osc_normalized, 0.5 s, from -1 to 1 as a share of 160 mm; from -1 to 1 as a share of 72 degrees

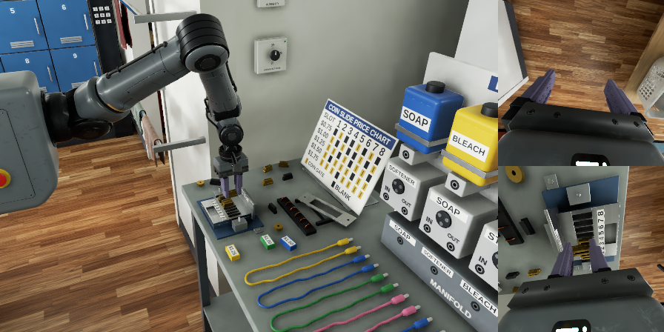R 58 -609 89, 0 0 -100, -6 100 0, 31. L 579 58 34, 0 0 -100, 0 100 0, 94. Base. Camera -916 -289 786, 80 -31 -51, -37 -93 -1

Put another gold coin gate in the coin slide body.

[-0.059, 0.052, -0.100, 0.000, -0.001, -0.011, 1.00, 0.000, 0.000, 0.000, 0.000, 0.000, 0.000, -1.00, 0.000, 0.000, 0.000]
